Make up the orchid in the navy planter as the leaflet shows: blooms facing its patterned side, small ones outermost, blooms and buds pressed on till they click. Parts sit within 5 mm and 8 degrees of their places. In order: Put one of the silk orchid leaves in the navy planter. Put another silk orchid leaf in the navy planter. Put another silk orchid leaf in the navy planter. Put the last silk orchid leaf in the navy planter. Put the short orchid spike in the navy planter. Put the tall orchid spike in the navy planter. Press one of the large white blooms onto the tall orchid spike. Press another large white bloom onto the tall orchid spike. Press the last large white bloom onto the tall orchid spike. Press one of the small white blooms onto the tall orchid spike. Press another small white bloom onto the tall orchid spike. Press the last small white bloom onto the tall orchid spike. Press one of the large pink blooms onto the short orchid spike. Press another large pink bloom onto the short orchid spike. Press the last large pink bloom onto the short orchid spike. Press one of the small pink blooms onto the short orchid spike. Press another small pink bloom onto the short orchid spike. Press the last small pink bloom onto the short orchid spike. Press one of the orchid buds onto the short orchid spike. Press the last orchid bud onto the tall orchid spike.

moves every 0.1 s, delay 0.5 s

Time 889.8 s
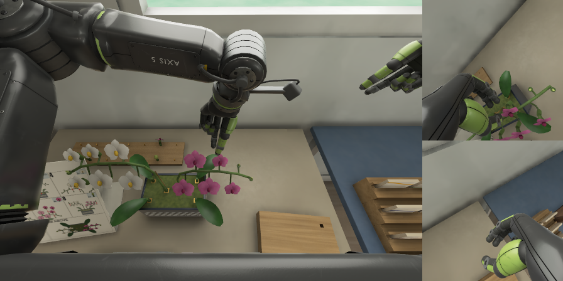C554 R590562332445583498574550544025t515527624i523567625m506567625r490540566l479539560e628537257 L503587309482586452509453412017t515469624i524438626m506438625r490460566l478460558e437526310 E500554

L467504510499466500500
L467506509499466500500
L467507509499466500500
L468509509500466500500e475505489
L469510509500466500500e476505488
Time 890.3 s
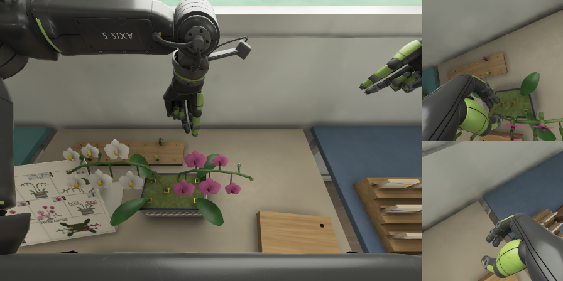C554 R590562332445583498574550544025t515527624i523567625m506567625r490540566l479539560e629537257 L486582317508585448549451428017t515469624i524438626m506438625r490460566l479461560e421524306 E500554

L469511508500466500500t500499500e476506487
L470512508499465499500
L470512507500466499500
L471513507500466499500
L472514507500466500500
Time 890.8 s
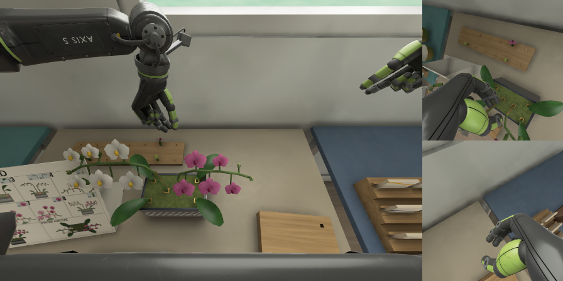C554 R591562332445583498574550544025t515527624i523567625m506567625r490540566l479539560e629537257 L470586324538584462582450472017t515469624i524438626m506438625r490460566l479461560e406527301 E500554

L473515507500466500500
L473516507500466499500e483508485
L474517506500465499500e485506485
L475516506501465499500
L476517506501466500500
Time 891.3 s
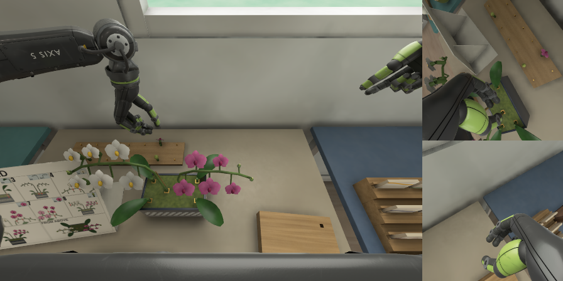C554 R591562332445583498574550544025t515527624i523567625m506567625r490540566l479539560e629537257 L456594329555583492581448527016t515468624i524438626m506438625r490460566l479461560e393532293 E500554

L477518507501466500500
L478519507501466499500
L479519507501466499500
L479520506501466500500
L480521507501466500500
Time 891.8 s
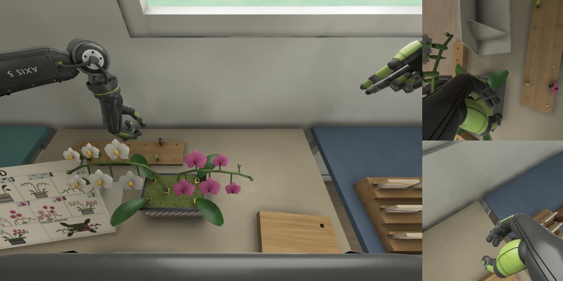C554 R591562332445583498574550544025t515527624i523567625m506567625r490540566l479539560e629537257 L442602335550582528548447570016t515468624i524438626m506438625r490460566l479461560e384536284 E500554

L480523507501466500500e496506495
L477528509501470500500e498507498
L475533510501476500500e500509501
L478530508500485500500e500511501
L485521505e502509504
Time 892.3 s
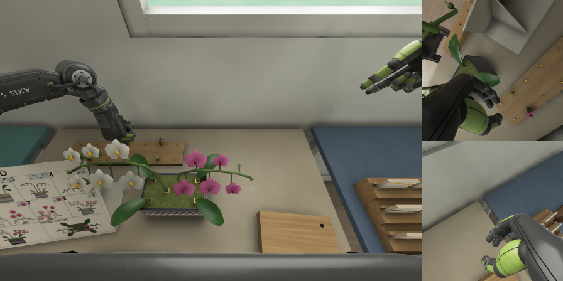C554 R591562332445583498574550544025t515527624i523567625m506567625r490540566l479539560e629537257 L429613340524581553497446584016t515468624i524438626m506438625r490460566l479461560e379542278 E500554

L492510502
hold
L500499499
hold
hold
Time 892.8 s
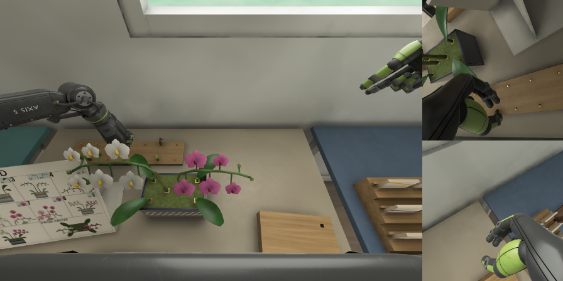C554 R591562332445583498575550544025t515527624i523567625m506567625r490540566l479539560e629537257 L417629346500581558462446575016t515468624i524438626m506438625r490460566l479461560e378547278 E500554

hold
hold
L501499500
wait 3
B499502497
B496508487
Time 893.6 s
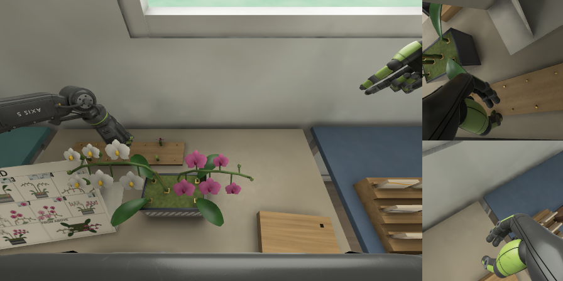C554 R591562332445583498575550544025t515527624i523567625m506567625r490540566l479539560e629537257 L416631346500581559463446575016t515468624i524438626m506438625r490460566l479461560e378548278 E500554

B491517471
B486527455
B482536443
B479541435
B478544431
B479544430
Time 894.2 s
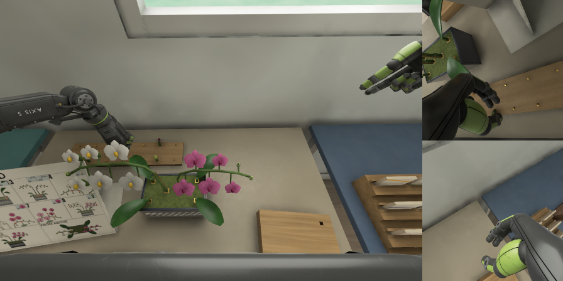C554 R591563332445583498574551544025t515527624i523567625m506567625r490540566l479539560e628537256 L416631346500581558463446575016t515468624i524438626m506438625r490460566l479461560e377548278 E500554

B481542433
B483537440
B485530451
B489521465
B494511481
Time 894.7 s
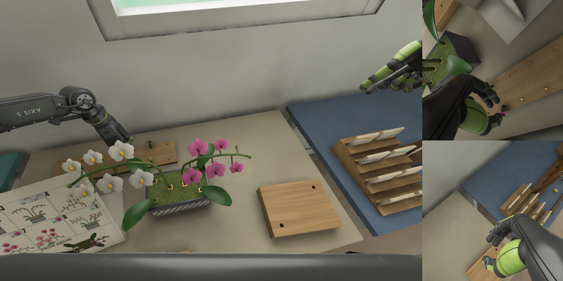C554 R591562332445583498575550544025t515527624i523567625m506567625r490540566l479539560e631537262 L416631347500581559463445575016t515468624i524438626m506438625r490460566l479461560e379548277 E500554

hold
hold
hold
hold
hold
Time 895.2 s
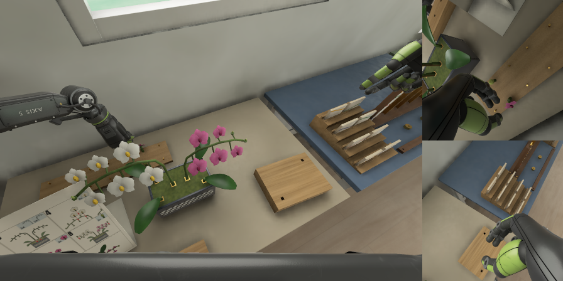C554 R591562332445584498575550544025t515527624i523567625m506567625r490540566l479539560e631537259 L417631347500581559463446575016t515468624i524438626m506438625r490460566l479461560e380548279 E500554

hold
hold
hold
hold
hold
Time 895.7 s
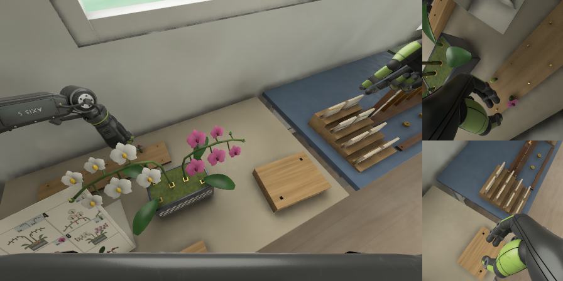C554 R591563332445583498574550544025t515527624i523567625m506567625r490540566l479539560e629537256 L416631346500581558463446575016t515468624i524438626m506438625r490460566l479461560e378548278 E500554

L502506499
L505516499
L507529499500501500500
L508537500
L505533501501501500500
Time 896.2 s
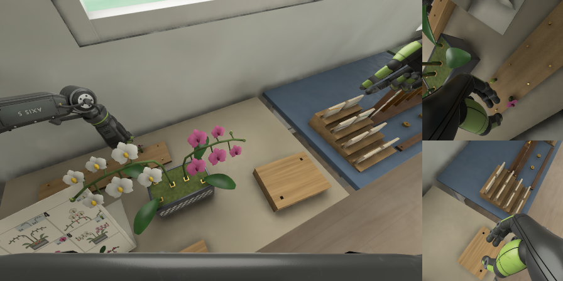C554 R591562332445583498575550544025t515527624i523567625m506567625r490540566l479539560e629537257 L416631346500581559463446575016t515468624i524438626m506438625r490460566l479461560e378548278 E500554

L502521503501501500500
L501509502
hold
hold
hold
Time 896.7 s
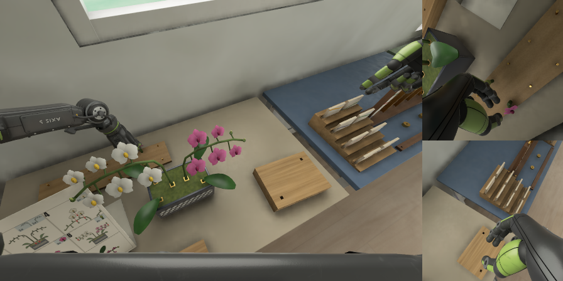C554 R591562332445583498575550544025t515527624i523567625m506567625r490540566l479539560e629537257 L419644347500581558464446576016t515468624i524438626m506438625r490460566l479461560e381553282 E500554

L500503503499500500500
L500508507498500499500
L501511508
L500512508
L500511507
L499509506
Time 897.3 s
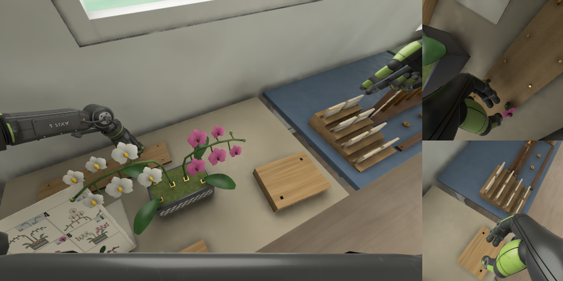C554 R591562332445583498575550544025t515527624i523567625m506567625r490540566l479539560e629537257 L420648348501581559464445576016t515468624i524438626m506438625r490460566l479461560e383556284 E500554

hold
L500500500
hold
Lt500496500i500506499m500505500
hold
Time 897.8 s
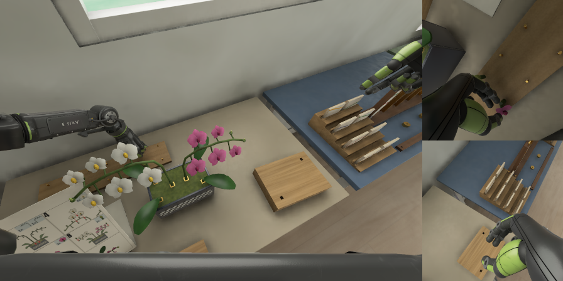C554 R591562332445583498575550544025t515527624i523567625m506567625r490540566l479539560e629537257 L420654352501582557464447577016t515468624i524438626m506438625r490460566l479461560e387560288 E500554

Li500506500m500505500
Lt500496500i500504500m500505500
Li500504500m500505500
Lt500496500i500499500m500505500
Lt500496500i500499500m500504500
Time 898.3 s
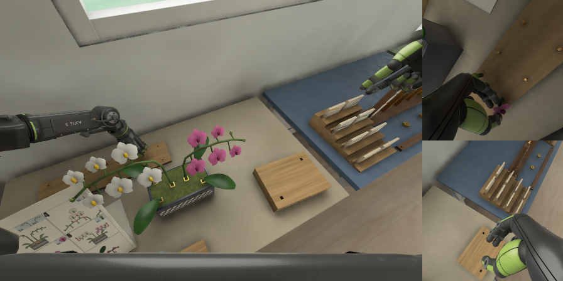C554 R591562332445583498575550544025t515527624i523567625m506567625r490540566l479539560e629537257 L420655353501582557464447577012t515467624i524440625m506440625r490460566l479461560e388561289 E500554

Lt500499500i499502500m500501500
Lt500497499i499504499m500502499r500500499l500500499
Lm500502498r500500497l500500498
Ll500500497
Lt501496499m500503499r500500497
